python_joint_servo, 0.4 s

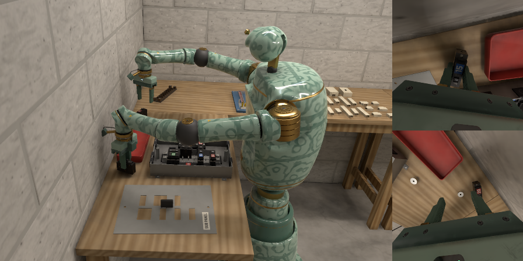R joints 105 38 -94 63 -122 112 108, 610 -320 1015, 1 0 -100, 87 -50 1, 62. L joints 90 5 -85 41 113 -103 44, 635 97 902, 0 0 -100, -41 -91 0, 23. Torso joints 305. Base. Camera 380 1212 1661, -2 -88 -47, -100 0 4
right.servo_j([1.830, 0.671, -1.642, 1.100, -2.134, 1.955, 1.881])
right.gripper.move(0.062)
left.servo_j([1.562, 0.088, -1.489, 0.708, 1.978, -1.801, 0.759])
left.gripper.move(0.023)
torso.move(0.305)
base.move(0.000, 0.000, 0.000)

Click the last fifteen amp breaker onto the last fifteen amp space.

right.servo_j([1.830, 0.672, -1.642, 1.102, -2.134, 1.954, 1.882])
left.servo_j([1.646, 0.131, -1.460, 0.834, 2.077, -1.940, 0.851])
left.gripper.move(0.001)
